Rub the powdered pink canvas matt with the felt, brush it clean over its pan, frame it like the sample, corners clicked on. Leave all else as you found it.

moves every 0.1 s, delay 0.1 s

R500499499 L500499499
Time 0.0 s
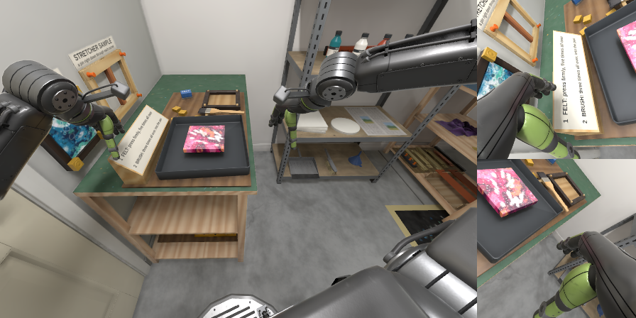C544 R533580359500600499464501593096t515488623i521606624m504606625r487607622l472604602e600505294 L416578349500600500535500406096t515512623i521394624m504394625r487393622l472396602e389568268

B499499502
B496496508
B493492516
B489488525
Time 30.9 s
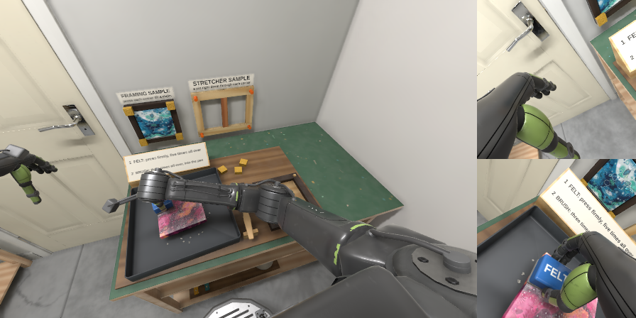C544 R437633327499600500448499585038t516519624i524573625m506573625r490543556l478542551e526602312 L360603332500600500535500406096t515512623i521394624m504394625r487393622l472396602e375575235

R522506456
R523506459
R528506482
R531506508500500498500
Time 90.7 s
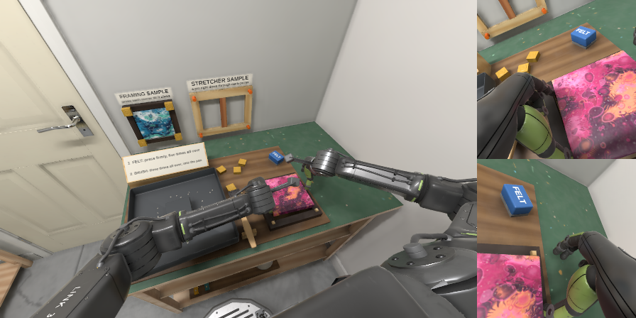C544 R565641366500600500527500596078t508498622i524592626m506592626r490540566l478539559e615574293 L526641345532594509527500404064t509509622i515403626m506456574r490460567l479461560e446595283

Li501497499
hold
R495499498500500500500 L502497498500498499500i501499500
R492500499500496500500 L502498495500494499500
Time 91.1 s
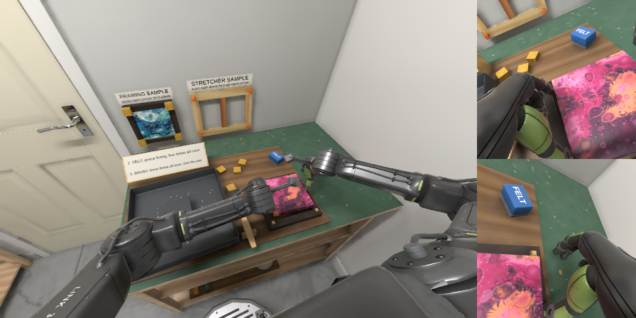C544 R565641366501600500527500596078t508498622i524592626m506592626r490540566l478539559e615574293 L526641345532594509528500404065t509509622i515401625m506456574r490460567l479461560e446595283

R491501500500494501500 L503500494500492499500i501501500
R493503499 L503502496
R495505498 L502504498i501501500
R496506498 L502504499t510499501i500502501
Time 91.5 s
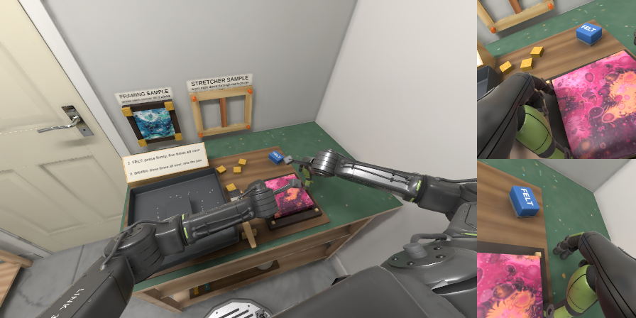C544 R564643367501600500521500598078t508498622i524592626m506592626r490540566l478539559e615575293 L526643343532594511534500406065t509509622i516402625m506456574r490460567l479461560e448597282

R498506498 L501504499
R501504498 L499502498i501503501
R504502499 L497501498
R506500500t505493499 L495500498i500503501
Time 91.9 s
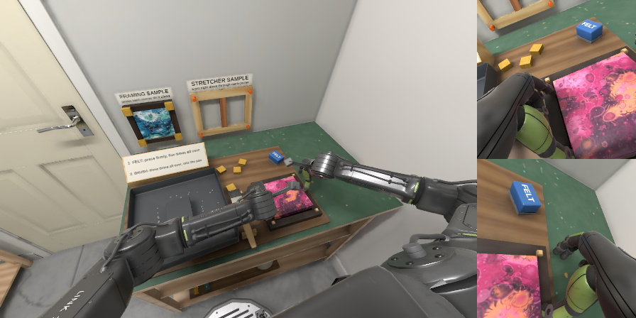C544 R565645367500600500521500598081t512496621i524592626m506592626r490540566l478539559e615575292 L525645343532594512534500406064t513509623i517403626m506456574r490460567l479461560e447597281

R508498500 L493499498
R507495500t503496499 L493498498i498502500
R505494500t501504502 L495497498t500502500
R503496500t498509504 L497497498t497504500i498499499
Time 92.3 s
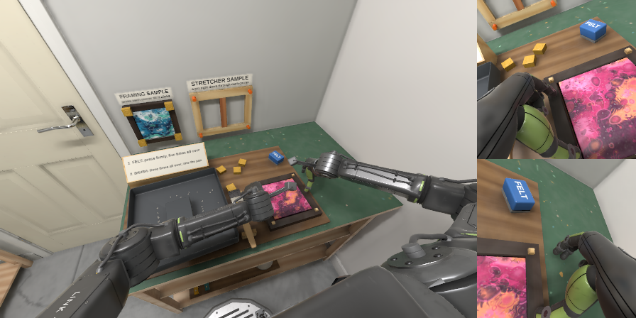C544 R568644367500600500522500598085t516491621i524592626m506592626r490540566l478539559e616573292 L523644343532594512534500406062t518508623i516405626m506456574r490460567l479461560e445598281

Rt498510504 Li499495499
Rt501507502 Li500491498
Rt501504501 Li500491498
Rt501502500
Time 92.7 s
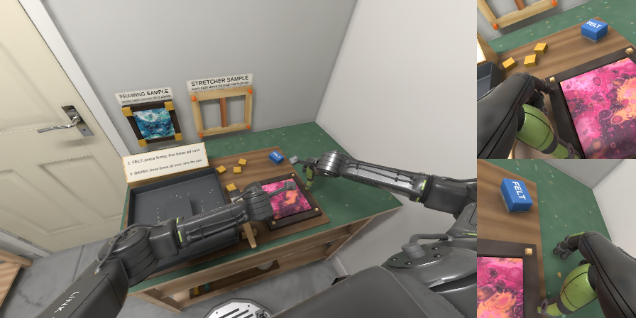C544 R569644368500600500522500598075t515501625i524592626m506592626r490540566l478539559e616572292 L523644343532594512535500406070t516512623i515397624m506456574r490460567l479461560e445598281

hold
hold
L498499498
hold
L499499499
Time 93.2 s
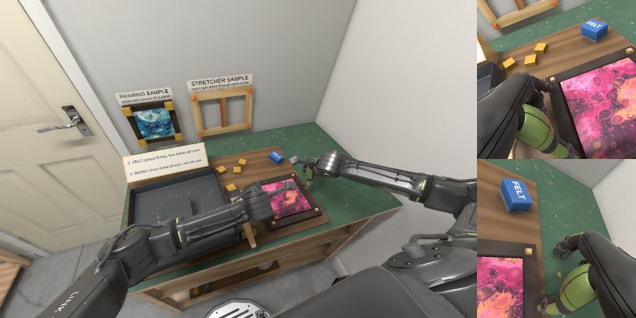C544 R569644368500600500522500598074t515502625i524592626m506592626r490540566l478539559e616572292 L522644343532594512535500406072t516512623i515394624m506456574r490460567l479461560e444598281

hold
Rt500501500i500499500m500498500
R499493499t500509500i500491500m500495500 L499493499
R497485499500499500500 L499485499e499493505
R485483501500496500500t500504500i500496500m500495500 L497473498e497488508
R469486505500491500500t500503500i500497500m500495500 L495462497e493485509
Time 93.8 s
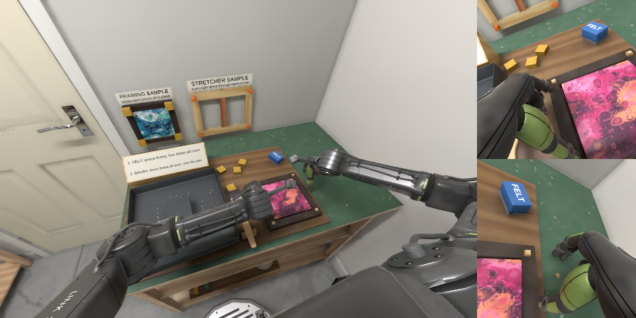C544 R566640368500600500519500598060t515510625i524584626m506587626r490540566l478539559e616572292 L522638342532594512535500406072t516512623i515394624m506456574r490460567l479461560e443595282

R456492508500488500500t500503500m500497500 L483462495500502500500e479478511
R450497509500486500500t500499500i500499500 L468471491500503500500e463478508
R447499510500485500500t500507499i500497499m500496499 L456480489500504500500e453485499
R448499510500486500500t499500500i500500499m500499500 L451488487500506501500e451493490
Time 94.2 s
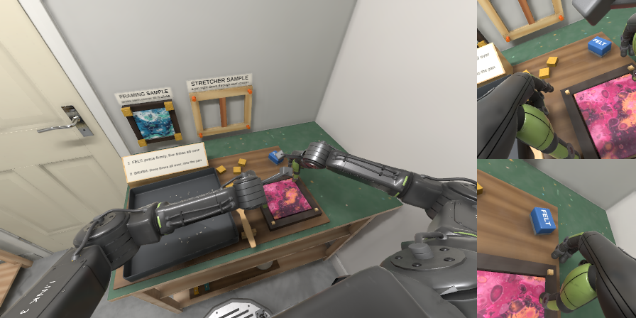C544 R548638372500600500501500600057t515511625i524583626m506584626r490540566l478539559e606583300 L512626340532594511532500405072t516512623i515394624m506456574r490460567l479461560e428587285

R448499509500486500500m500499500 L450492486500506501500e451494485
R448499509500485500500t500497500i500501500 L451493485499506501500e453497480
R449499510500485500500 L452493486499506501500e455498476
R449499510500486501500 L452494486500505501500
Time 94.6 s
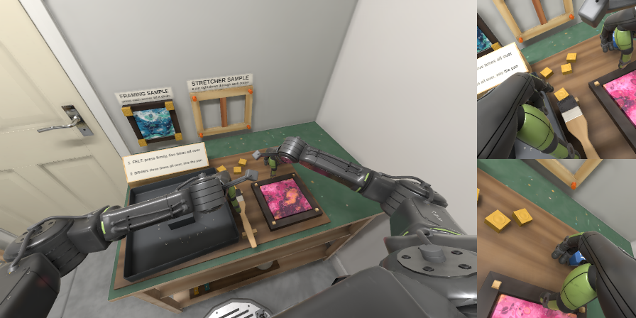C544 R523638377501600499476501597056t515511624i524582625m506582625r490540566l478539559e592591309 L489622333532595507522500402072t516512623i515394624m506456574r490460567l479461560e407586276

R448499510501486501500e464506520 L451493486500505501500
R449499509501485500500 L451493486500506501500
R449499509500485500500 L451493487500506501500
R449499509500486501500 L451493486499505501500
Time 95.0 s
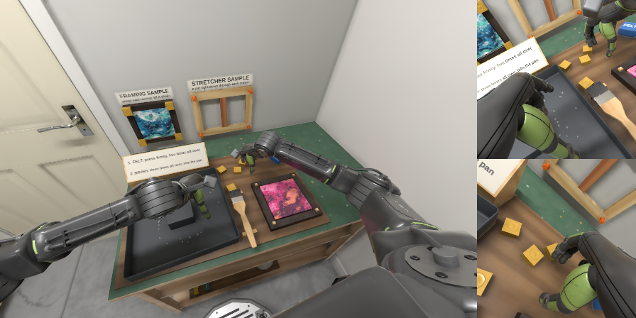C544 R503638381501600499458501591056t515511624i524582625m506582625r490540566l478539559e576593318 L470620328531595506515501401072t516512623i515394624m506456574r490460567l479461560e389581261

R450498509501486501500 L451493486499505500500e466480461
R454499508501487500500 L452493486500506500500
R467502506500491500500 L454493487500505501500
R482507503500495501500 L456494488500505501500
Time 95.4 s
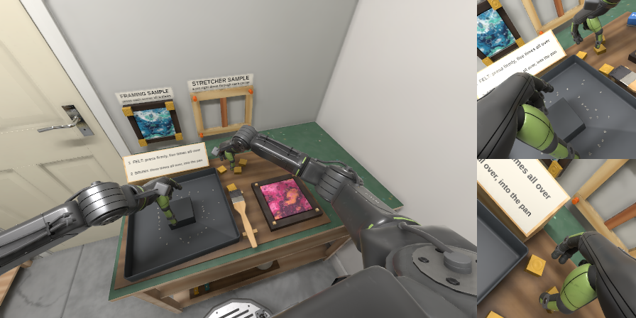C544 R483638385501600500440501580056t515511624i524582625m506582625r490540566l478539559e559592323 L449617323531595503507500400072t516512623i515394624m506456574r490460567l479461560e376573243

R494507501 L467495491500504501500
L479496494
L490497496499501500500
hold
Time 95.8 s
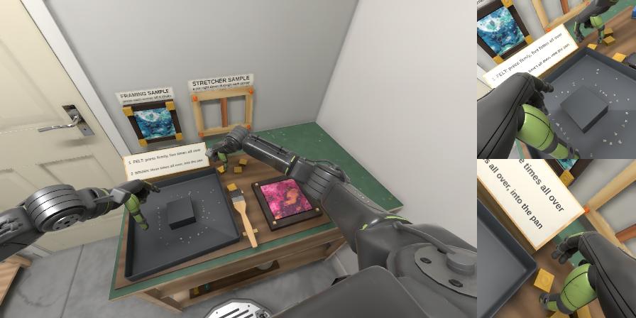C544 R479641386500600500438500579056t515511624i524582625m506582625r490540566l478539559e557593323 L436616319530595501502500400072t516512623i515394624m506456574r490460567l479461560e373569234

L500499500
hold
hold
hold
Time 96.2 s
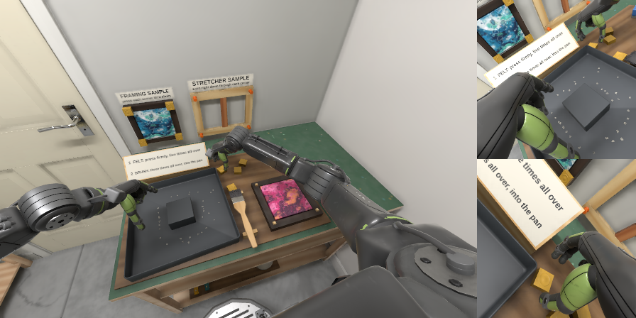C544 R479641386500600500438500579056t515511624i524582625m506582625r490540566l478539559e558593323 L435616319530595500502500400072t516512623i515394624m506456574r490460567l479461560e373569234

hold
R502499499 L502500499
hold
L502499499
R501499500
hold
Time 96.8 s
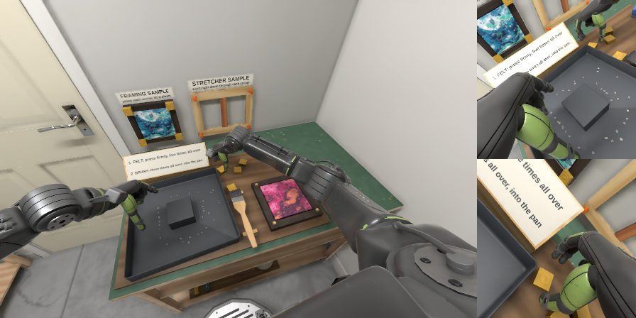C544 R480641386500600500438500579056t515511624i524582625m506582625r490540566l478539559e558593322 L436616319530595500502500400072t516512623i515394624m506456574r490460567l479461560e373570235

R501500499t500506500i500495501m500495500
R501505499500499500500
R501510499i500495500m500495500
R500514499t500504500i500494500m500495500
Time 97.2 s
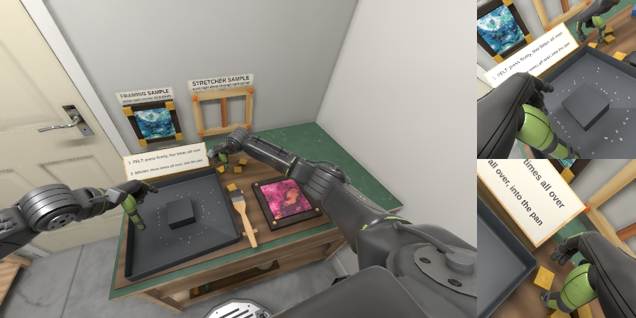C544 R480644386500600500438500578045t515516624i524577625m506577625r490540566l478539559e557594322 L436616319530595500502500400072t516512623i515394624m506456574r490460567l479461560e373570235

R501515499t500504500i500494500m500495500
R500513499i500495500m500495500
R501509499t500504500i500494500m500495500
R501504499t500504500i500494500m500495500
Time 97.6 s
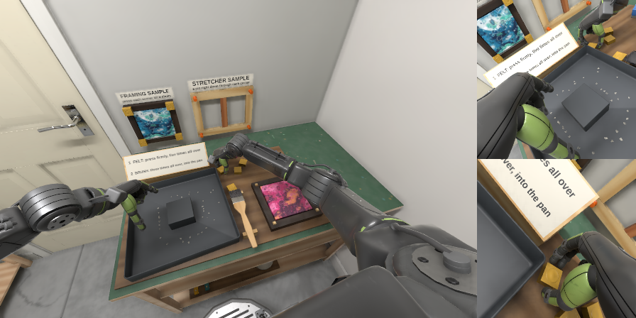C544 R480649386500600500438500578036t515520624i524571626m506572625r490540566l478539559e556596321 L436616319530595500502500400072t516512623i515394624m506456574r490460567l479461560e373570235

Rt500504500i500494500m500495500
Rt500504500i500494500m500495500
Rt500499500i500499500m500497500
Rt500511498i499494498m500496498
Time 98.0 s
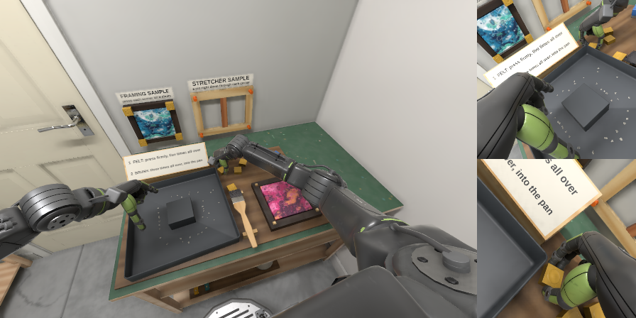C544 R480650386500600500438500578031t515521625i524566626m506567626r490540566l478539559e556596321 L436616319530595500502500400072t516512623i515394624m506456574r490460567l479461560e373570235

Rt502525493i498488496m500490496r500500497l501501498
Rt504538486i497482494m499485493
Ri497482494m499484493r500500497l501501497
R501496499t504537486i497481493m499483493r500500497l501500498
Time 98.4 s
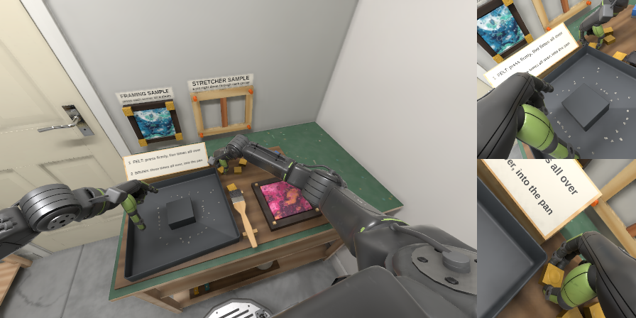C544 R480650386500600500438500578027t515524624i523566626m506567625r490540563l479540557e556596321 L436616319530595500502500400072t516512623i515394624m506456574r490460567l479461560e373570235

R500490499t504536486i498480493l500500498
R501481499r500500497l500500498
R505471497500501500500
R513467492500504500500r500501497l500501498
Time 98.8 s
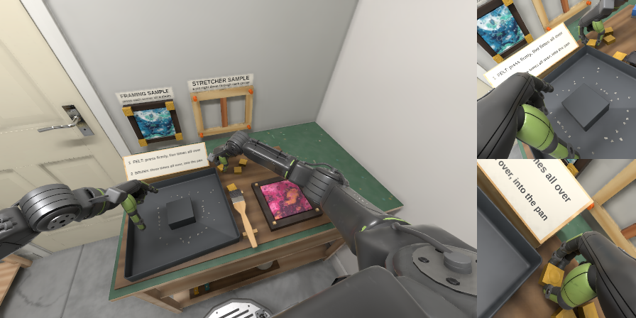C544 R481642386500600500438500579027t515524624i524565626m506566625r490540560l479540555e559594322 L436616319530595500502500400072t516512623i515394624m506456574r490460567l479461560e373570235

R526476483500507500500e531495498 L501499499
R537488476500510500500r500501498l500501498
R542496474500512500500
R542498474500512500500r500501498l500501498
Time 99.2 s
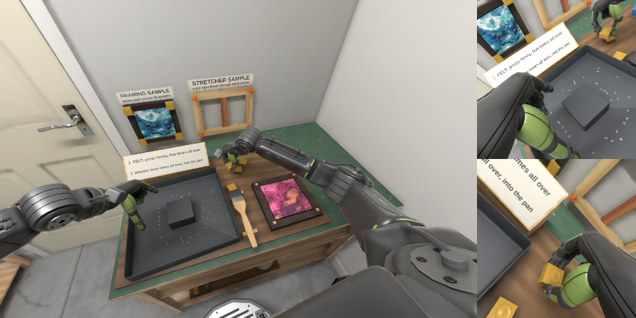C544 R495635377500600501450499586027t515524624i524565626m506566625r490541558l478541552e575593318 L436616319530595500502500400072t516512623i515394624m506456574r490460567l479461560e372569235

R542500473499512500500
R540500474499512499500
R537501476500511499500r499502499
R530504481500508500500
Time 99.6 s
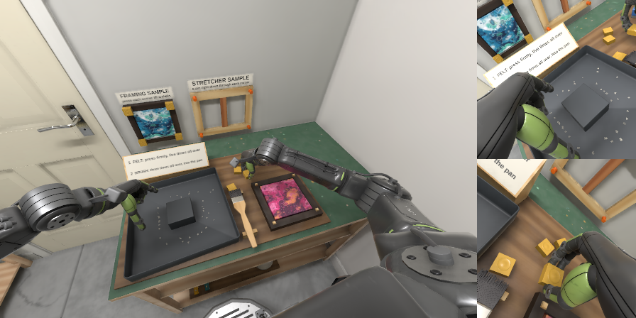C544 R512636366500600500466500594027t515524624i524565626m506566625r490542556l478542551e591593310 L436616319530595500502500400072t516512623i515394624m506456574r490460567l479461560e372569235

R518508489499505500500
R507510495
R501506498
hold
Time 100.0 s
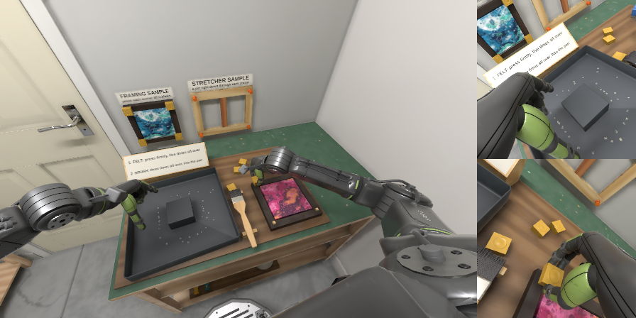C544 R517639363500600499470500595027t515524624i524565626m506566625r490543556l478542551e594593307 L436616320530595500502500400072t516512623i515394624m506456574r490460567l479461560e372570235

R500499499
hold
R500500499
R500503498500502502500
R500506497500503504500
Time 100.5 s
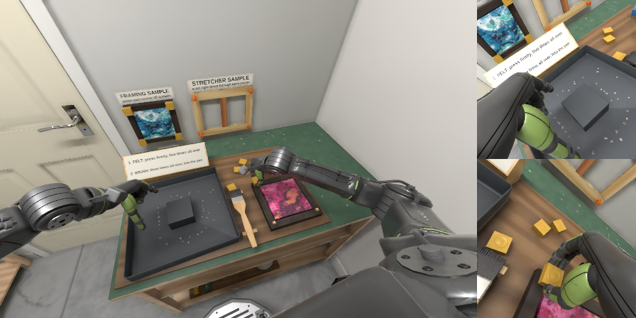C544 R517641363498600499472500596027t515524624i524565626m506566625r490543556l478542551e595593306 L436616320530595500502500400072t516512623i515394624m506456574r490460567l479461560e372570235

R501506498500502503500
R501506499
R500508500
R500511499
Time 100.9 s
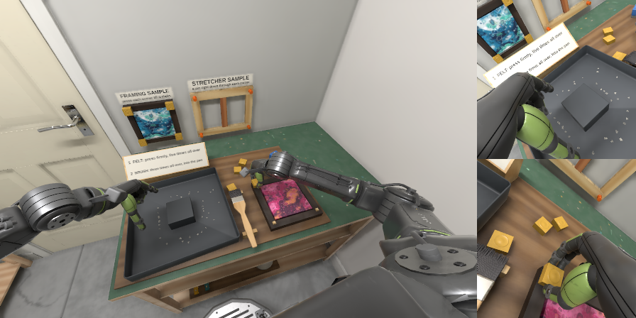C544 R517644363496600499473500596027t515524624i524565626m506566625r490543556l478542551e595595305 L436616320530595500502500400072t516512623i515394624m506456574r490460567l479461560e372570235

R500513499
R501516499
R501517499
R501514498
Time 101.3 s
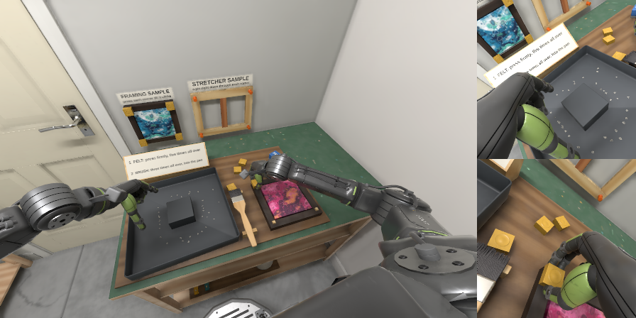C544 R516645365495600501473498596026t515523624i524564625m506565624r490543556l478542551e594596306 L435615320530595501502500400072t516512623i515394624m506456574r490460567l479461560e372570237

R502507498
R502500498e501496502
R501497498
R501496498
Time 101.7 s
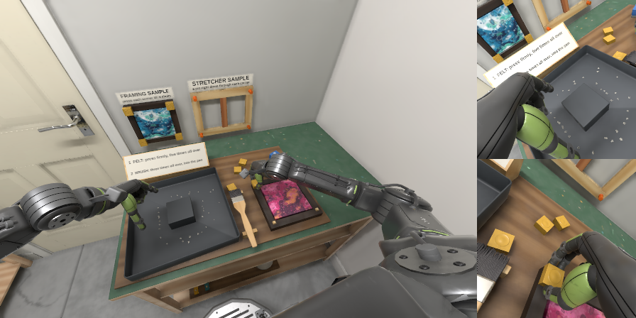C544 R517644363496600499473500596027t515523624i524564625m506565625r490543556l478542551e595594305 L436616320530595500502499400072t516512623i515394624m506456574r490460567l479461560e372570235

R501496498
hold
hold
hold
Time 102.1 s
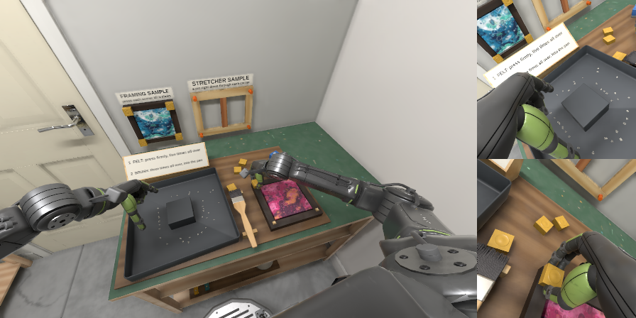C544 R517644363496600499473500596027t515523624i524564625m506566625r490543556l478542551e595594305 L436616320530595500502500400072t516512623i515394624m506456574r490460567l479461560e372570235

R500501499t502525493i498488496m500489496
R500502499t500506499i499497499m500497499
R500502499t500499500i500502500m500501500
R500499498t500497500i500504500m499504500
